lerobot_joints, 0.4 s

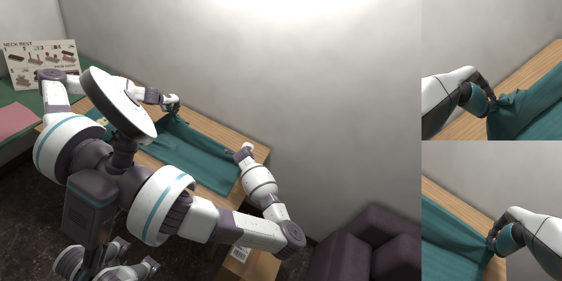R joints 70 56 -64 109 20 -56 64, 768 -255 866, 25 1 -97, 97 1 25, 0, tips 22 56 150, 31 67 154, 6 66 153. L joints 98 62 -89 114 34 -49 63, 758 238 950, 23 -4 -97, -96 18 -23, 0, tips 22 -51 151, 29 -70 154, 5 -67 153. Torso joints 478. Base. Camera -288 -416 2027, 65 24 -72, 48 -86 15
{"right_j1.pos": 69.9, "right_j2.pos": 55.9, "right_j3.pos": -64.3, "right_j4.pos": 109.3, "right_j5.pos": 20.2, "right_j6.pos": -55.7, "right_j7.pos": 63.5, "right_grip.pos": 0, "right_thumb_x.pos": 22.1, "right_thumb_y.pos": 55.8, "right_thumb_z.pos": 150.0, "right_index_x.pos": 31.2, "right_index_y.pos": 66.7, "right_index_z.pos": 153.5, "right_middle_x.pos": 5.8, "right_middle_y.pos": 66.3, "right_middle_z.pos": 152.9, "left_j1.pos": 97.7, "left_j2.pos": 61.5, "left_j3.pos": -89.4, "left_j4.pos": 113.7, "left_j5.pos": 33.7, "left_j6.pos": -48.9, "left_j7.pos": 62.7, "left_grip.pos": 0, "left_thumb_x.pos": 21.6, "left_thumb_y.pos": -51.3, "left_thumb_z.pos": 151.3, "left_index_x.pos": 28.7, "left_index_y.pos": -69.8, "left_index_z.pos": 153.8, "left_middle_x.pos": 5.2, "left_middle_y.pos": -66.6, "left_middle_z.pos": 152.7, "t1.pos": 478.0, "forward.pos": 0.0, "left.pos": 0.0, "turn_left.pos": 0.0}

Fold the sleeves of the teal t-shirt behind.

{"right_j1.pos": 71.2, "right_j2.pos": 54.9, "right_j3.pos": -64.4, "right_j4.pos": 107.4, "right_j5.pos": 22.3, "right_j6.pos": -55.9, "right_j7.pos": 61.7, "right_grip.pos": 0, "right_thumb_x.pos": 24.2, "right_thumb_y.pos": 73.7, "right_thumb_z.pos": 142.0, "right_index_x.pos": 29.3, "right_index_y.pos": 52.7, "right_index_z.pos": 146.6, "right_middle_x.pos": 6.3, "right_middle_y.pos": 60.4, "right_middle_z.pos": 150.0, "left_j1.pos": 98.8, "left_j2.pos": 58.5, "left_j3.pos": -89.4, "left_j4.pos": 109.6, "left_j5.pos": 35.3, "left_j6.pos": -50.7, "left_j7.pos": 63.1, "left_grip.pos": 0, "left_thumb_x.pos": 24.5, "left_thumb_y.pos": -72.7, "left_thumb_z.pos": 142.1, "left_index_x.pos": 29.1, "left_index_y.pos": -53.4, "left_index_z.pos": 146.9, "left_middle_x.pos": 5.9, "left_middle_y.pos": -60.9, "left_middle_z.pos": 149.8, "t1.pos": 478.0, "forward.pos": 0.0, "left.pos": 0.0, "turn_left.pos": 0.0}
